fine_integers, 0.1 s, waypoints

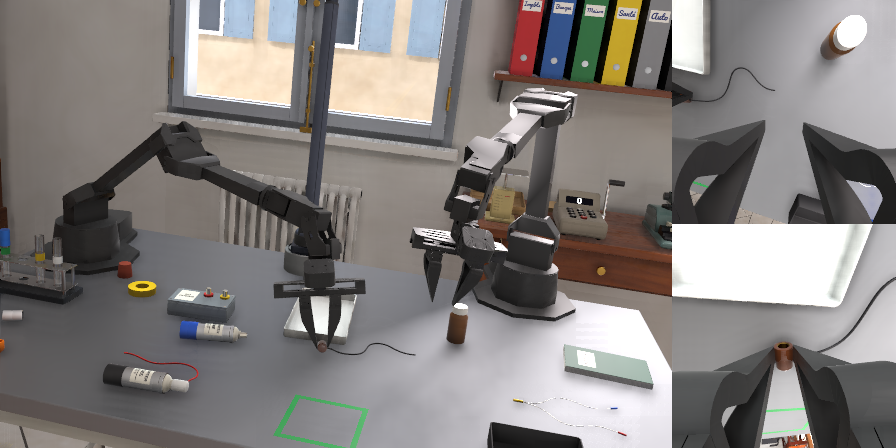R 399 56 23, 28 14 -95, -8 99 13, 15. L 387 248 119, 2 -11 -99, -7 99 -11, 34. Camera 1418 67 527, -96 -1 -28, -3 100 9
39886,5591,2317,-915,28435,1967,1519,38681,24780,11928,-1118,31223,-1676,3395

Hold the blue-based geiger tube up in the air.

39835,5569,1706,-897,28433,1942,570,38725,24681,11968,-999,31220,-1551,3400
